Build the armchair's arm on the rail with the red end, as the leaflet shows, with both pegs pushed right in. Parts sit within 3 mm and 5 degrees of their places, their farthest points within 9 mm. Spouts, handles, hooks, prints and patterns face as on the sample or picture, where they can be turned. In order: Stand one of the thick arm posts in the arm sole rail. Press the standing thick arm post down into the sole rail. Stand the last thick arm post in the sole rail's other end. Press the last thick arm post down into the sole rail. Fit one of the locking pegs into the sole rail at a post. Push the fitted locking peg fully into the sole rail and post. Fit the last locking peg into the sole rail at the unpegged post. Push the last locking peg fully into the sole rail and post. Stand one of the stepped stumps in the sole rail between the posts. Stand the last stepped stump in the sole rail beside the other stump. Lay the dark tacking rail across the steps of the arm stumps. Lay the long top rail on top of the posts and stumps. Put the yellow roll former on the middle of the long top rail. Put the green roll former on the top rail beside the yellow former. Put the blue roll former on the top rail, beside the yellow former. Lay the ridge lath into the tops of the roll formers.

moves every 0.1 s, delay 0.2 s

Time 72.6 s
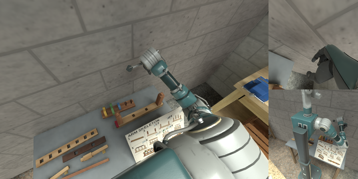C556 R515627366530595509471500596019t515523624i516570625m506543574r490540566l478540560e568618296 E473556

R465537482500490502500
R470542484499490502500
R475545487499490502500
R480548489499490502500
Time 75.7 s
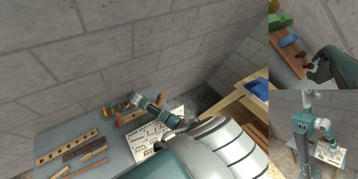C556 R491699354516598514435500576019t515523624i516570625m506543574r490540566l478540560e561629279 E473556

Rt500505500i499497500
hold
Rt500505500
Rt500504500i500496500
Rt500504500
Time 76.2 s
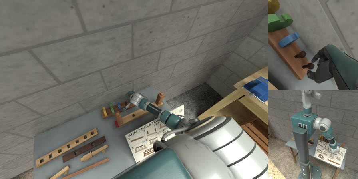C556 R491699354516598514435500576012t515528624i515568625m506543574r490540566l478540560e561629279 E473556

Rt500504500i500496500
Rt500504500i500496500
Rt500504500i500496500
Rt500504500i501496500
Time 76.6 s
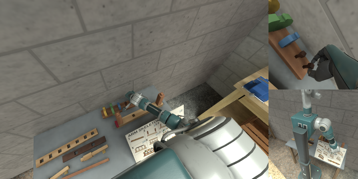C556 R491699354516598514435500576006t515532624i515564625m506543574r490540566l478540560e561629279 E473556

Rt500504500i501496500
Rt500503499i500496499
Rt501509497i501490497m500500498r500500497l500500498
Rt502516494i503485494m500500497l501500497
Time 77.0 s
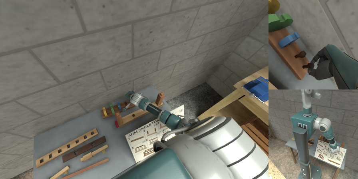C556 R491699354516598514435500576003t515534625i516562626m506543574r490540566l478540560e561629279 E473556

Ri503485494m500500497r500500497
R499499499500502500500t502517494i503484494m500500497r500500497l501501498
R499498499500505500500m500500497r500500497l500500498
R499497498500508500500m500500497r500500497l500500498
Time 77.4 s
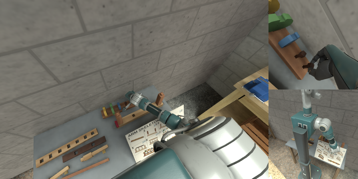C556 R491699354516598513436500576002t515535624i517561625m507544571r490540563l479540557e561630279 E473556

R499496498500510500500m500500497r500500497l500500498
R500494499500511500500
R500493499500511500500m500500497r500501497l500501498
R500489499500509500500
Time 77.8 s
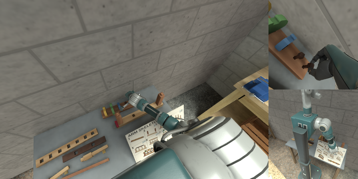C556 R491697354518598510449500586002t515535624i517561625m507544567r490540559l479540554e557632275 E473556

R500484499500508500500m500500497l500501498
R500480499500506500500
R499478498m500501498r499501499l500501498
R499482499
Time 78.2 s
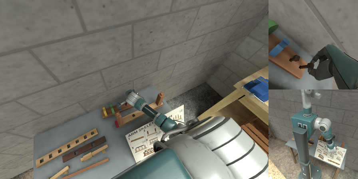C556 R491691354518598508457500591002t515535624i517561625m507544564r491541557l478541552e555633273 E473556

R500491499
Rt503516494r500502499
hold
hold
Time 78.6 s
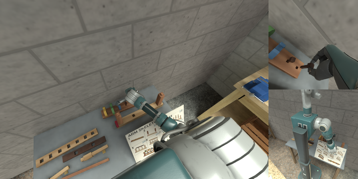C556 R491687354518598508458500591002t516536624i517561625m507545563r490543556l478542551e556633274 E473556

hold
R504496491500506499500
R509493484500511499500
R512491479501514499500
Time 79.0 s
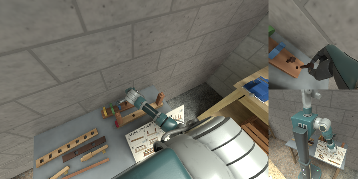C556 R492686352519598508461500592002t516536624i517561625m507545563r490543556l478542551e555633272 E473556

R515490478501515499500
R518489477500516499500
R520488477500518499500
R521488477500518499500e500502479
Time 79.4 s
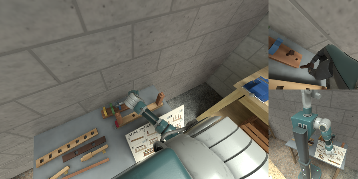C556 R499682344521598504482500598002t516536624i517561625m507545563r490543556l478542551e555635262 E473556

R522487479500518499500e501501481
R524486481500518499500e499500483
R525486483500519499500e500500486
R526487486499518499500e504499492
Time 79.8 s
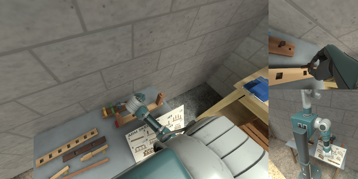C556 R509676335522598498510500600002t516536624i517561625m507545563r490543556l478542551e555636253 E473556

R527486489499518499500e505499496
R529486492500518498500e507498500
R529485495500518498500e504499501
R530485498499518499500e500500502
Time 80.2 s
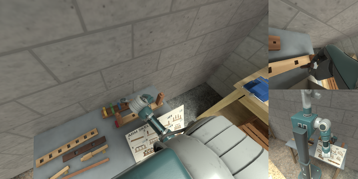C556 R521670331521597491537500593002t516536624i517561625m507545563r490543556l478542551e558635251 E473556

R530486500499518499500e497501504
R530487503499518499500e496501507
R529487506500518499500e496501511
R529487508500518499500
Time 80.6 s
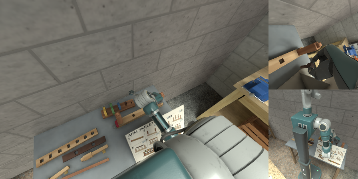C556 R535664331519597485560501580002t516536624i517561625m507545563r490543556l478542551e557635252 E473556

R529487509499518499500e490502515
R525489509499516499500e489501516
R521491509500514499500
R519492509500513499500
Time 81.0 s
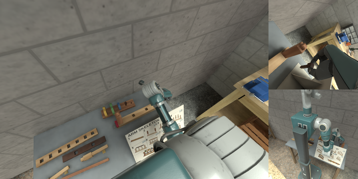C556 R547659336515597479579501561002t516536624i517561625m507545563r490543556l478542551e553636258 E473556

R517495508500511500500
R510506505502506501500
R503520501504502501500e505500491
R500535498506500502500e506501482
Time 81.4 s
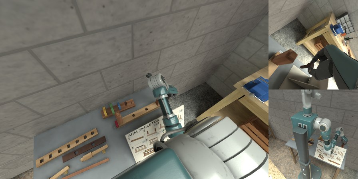C556 R554660340511597479588501548002t516536624i517561625m507545563r490543556l478542551e551636262 E473556

R500543499508500503500e504501478
R499547500509500504500e511498480
R499547500509500505500t503516495i501484495e514497483
R500544499509500504500e517496487
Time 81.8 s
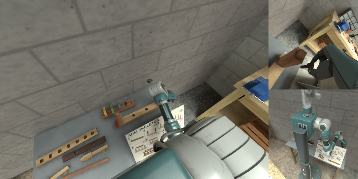C556 R554676340507599488588500548002t516536624i517561625m507545563r490543556l478542551e555636255 E473556

R501540497508500504500e514496490
R502535495506500503500e508497489
R503529492505500502500
R505522487
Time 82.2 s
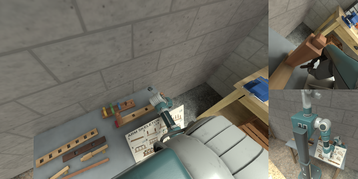C556 R554694340500600498588501547002t517536624i515561625m507545563r490543556l478542551e559634250 E473556

R507521481
R508523475496500499500
R501498498500500500500 B500500500
hold
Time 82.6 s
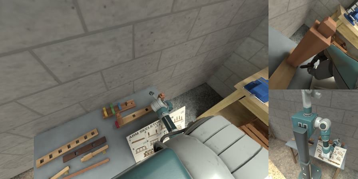C556 R556699339499600503588499548002t517536624i515561626m507545563r490543556l478542551e562634246 E473556

hold
Rt500515495i503483494
R502504493
R500498499500500500500
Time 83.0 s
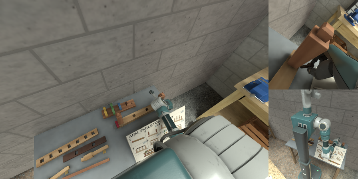C556 R556697341499600505588499548002t517536624i515561625m507545563r490543556l478542551e561634248 E473556

R500495499
R501494498
R501493498
hold
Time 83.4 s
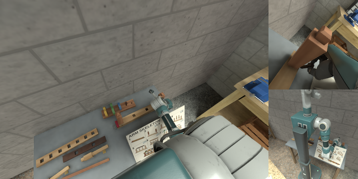C556 R555695342498600505588499548002t517536624i516561625m507545563r490543556l478542551e561634249 E473556

hold
hold
hold
B500500500
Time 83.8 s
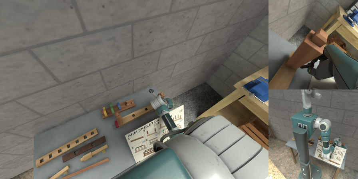C556 R554694341499600504588499548002t517536624i516561625m507545563r490543556l478542551e560634249 E473556

R500499500e516495507
R500499500e533489515
Re539485521
R499500500e537483523
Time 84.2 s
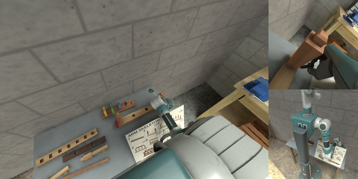C556 R555694342499600505588499548002t517536624i516561625m507545563r490543556l478542551e567632252 E473556

Re534481525
Rt500515494e531479527
R499499500e527478528
Re524477529
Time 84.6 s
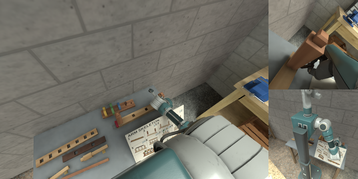C556 R554694341499600504588499548002t517536624i516561625m507545563r490543556l478542551e581624263 E473556

R499499500501500500500e521477529
R499499500e517477529
R498499500e514477529
Re511477529
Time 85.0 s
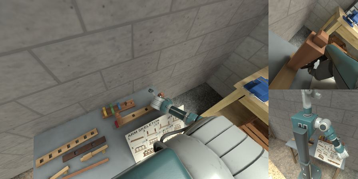C556 R554694341499600505588498547002t516536624i516561625m507545563r490543556l478542551e589615276 E473556

Re508477528
R499499499500499501500e506478527
Re504480525
R499499499e501481524
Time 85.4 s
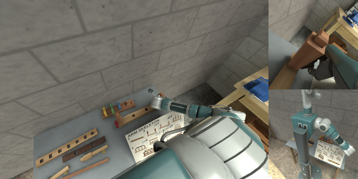C556 R554694341499600505588499548002t516536624i516561625m507545563r490543556l478542551e592605288 E473556

Re499482523
R499499500e497483522
Re496484521
R499499499e495485519
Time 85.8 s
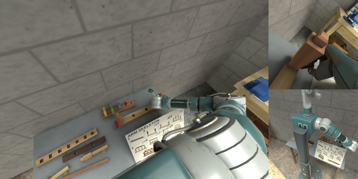C556 R554694341499600505588499548002t516536624i516561625m507545563r490543556l478542551e592597298 E473556

Re495486518
Re494486518
R498499499e493486518
Re492487517
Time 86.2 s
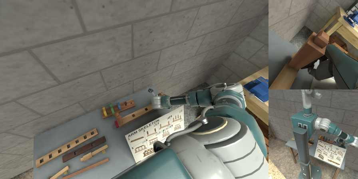C556 R554694341499600505588499548002t516536624i516561625m507545563r490543556l478542551e589591306 E473556

Re493490513
hold
Rt500515495i503482493
hold
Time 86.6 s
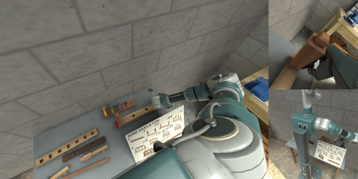C556 R554694341499600505588499547002t516536624i516561625m507545563r490543556l478542551e586587311 E473556

R500500499
hold
R500504497499500500500
R500510493498500499500
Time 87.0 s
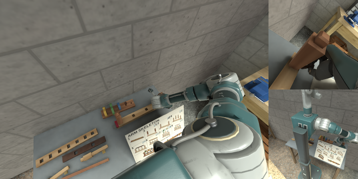C556 R554694341499600504588499548002t515535624i516560625m507545563r490543556l478542551e586587311 E473556

R501513490496500499500
R502513489495500498500
R504512488494500497500
R505511486493500497500
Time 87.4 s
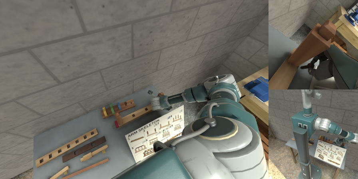C556 R555699338501600499588500548002t515535624i516560625m507545563r490543556l478542551e584590311 E473556

R506511486493500497500
R505513488494500497500
R504516491495500497500
R503517492496500498500t503516494i503484494e490509501
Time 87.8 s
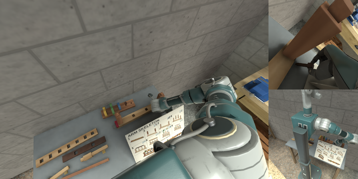C556 R558706332506599488588500547002t514535624i516560625m507545563r490543556l478542551e582593310 E473556

R502516494
R500515497
R500510497
R500503498
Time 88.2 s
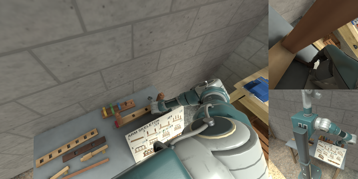C556 R559712330507599486588501547002t515535624i516560625m507545563r490543556l478542551e579598310 E473556

R500500499
hold
hold
hold
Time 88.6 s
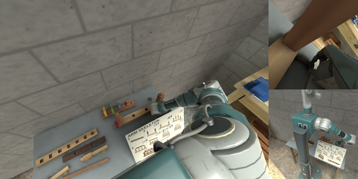C556 R559713330507599486588501547002t515535624i516560625m507545563r490543556l478542551e578598310 E473556

Rt502511497i501489496
Rt500502499i500497499
Rt500499500i500501500
Rt500499500i500501500
Rt500499500i500502500
Rt500498500i500502500
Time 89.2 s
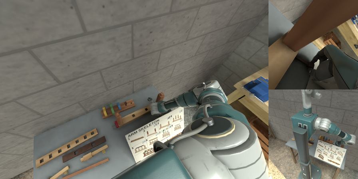C556 R559713330507599486588501547005t515533624i516562625m507545563r490543556l478542551e578598310 E473556

Rt500496500i500504500
Ri500503500m500500501r500499501l500500501
Rt500497500m500499505r500498504l500498504
Ri499500500m500498507r500499503l500499503
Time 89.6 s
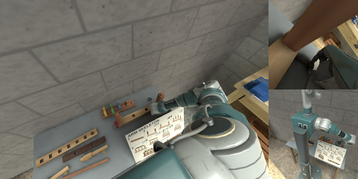C556 R559713330507599486588500547009t515530624i516565625m507545563r490543556l478542551e578598310 E473556

R500499499i499500500m500499507r500498506l501498505
R500497499m500500506r500499504l501499502
R500496499t501499500m499501504r500500504l500500502
Rr500501503l500500502
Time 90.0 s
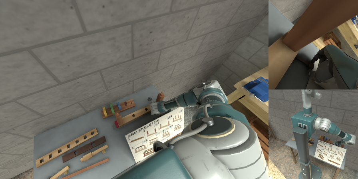C556 R559713330507599486588501547011t514529624i515566625m507543570r490541561l478540555e578598310 E473556

Rm500500502r500500502
R499499499r500500502
Rm500500501r500499501l500500502
Rr500499501
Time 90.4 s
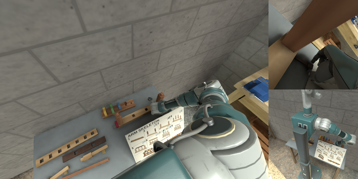C556 R559712330507599486588500547012t515528624i515566625m506543574r490541565l478540558e579598310 E473556

Rr500499501
Rl501500501
R499500498l501499501
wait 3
R499501499t500504500i500496500
hold
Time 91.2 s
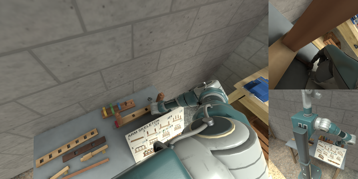C556 R559713330507599486588500547012t515528624i515566625m506543574r490540566l479539560e578598310 E473556

Ri500495500
R500500499t500504500i501495500
R500501499i501495500
Rt499501500i500497500
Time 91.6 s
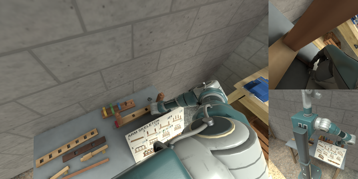C556 R559713330507599486588501547005t515532624i515561626m506543574r490540566l479539560e578598310 E473556

R500501499t500505498i500494498m500500499r500500499l500500499
Rt501512496i502488495m500500497r500500497l500500497
Rt502517494i503484493l501500497
R500495498i503485494m500500497r500500497
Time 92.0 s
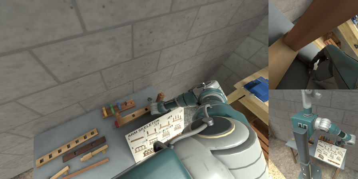C556 R559714330507599486588500547003t515533624i516558625m506543572r490540564l479539558e578599310 E473556

R500489499m500500497r500500497l501501497
R500486500m500500497
R499487500501500501500m500500497r500500497
R500491499t502516495m500500497r500500497l500500498
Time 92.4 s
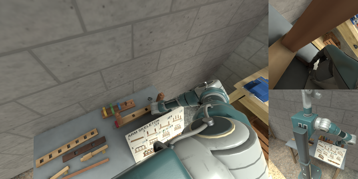C556 R559710330507599486588500547003t515533624i517558625m506544569r490540561l479540555e580596310 E473556

hold
Rm500500497r500501497l500500498
hold
R499500500t503516495m500500497l500501498
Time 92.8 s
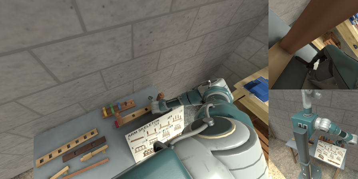C556 R559708330506599487588501547003t515533624i517558625m506544566r491540558l479540553e581595310 E473556

R499501503501503500500
R498501506501505500500m500501498r499501499
R496500507501504500500
R495500507r499502499l500501499
R497499504
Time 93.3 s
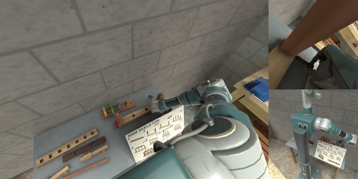C556 R558709332506599487590500543003t516533624i517558625m506544563r490541557l479541551e580596310 E473556

hold
R499499501
hold
Rt504519493i502482493
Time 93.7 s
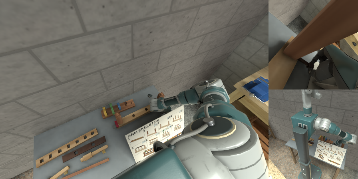C556 R558709334506599487590500543003t515534624i517559625m506545563r490542556l478542551e579596311 E473556

Rt505529487i504473487l500500501
Rt505530486i505472486
R498499502503499501500t506530487i506471486
R497499504505499502500
R496499506506500503500e500498502
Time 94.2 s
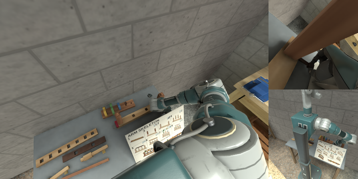C556 R557709334505599488590500543002t515535623i516559625m506545563r490543556l478542551e579596311 E473556

R495498509506500503500
R494498510504500502500
R494499509503500501500
R495499507
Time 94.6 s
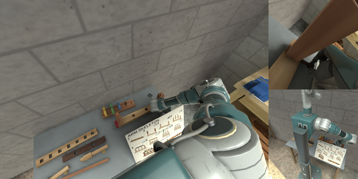C556 R556709337502600495590500543002t514535624i516559625m506545563r490543556l478542551e579596311 E473556

hold
hold
hold
Rt504515495i503484494
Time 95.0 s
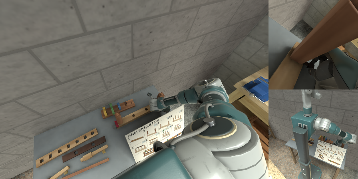C556 R555709338502600496590500543002t514535624i516559625m506545563r490543556l478542551e578596311 E473556

Rt499500500i500499500
Rt500499500i500501500
Rt500499500i499501500
Rt501498500i500501500
Rt501498500i500502500
Rt501492500i500508499m500499504r500500503l501498502
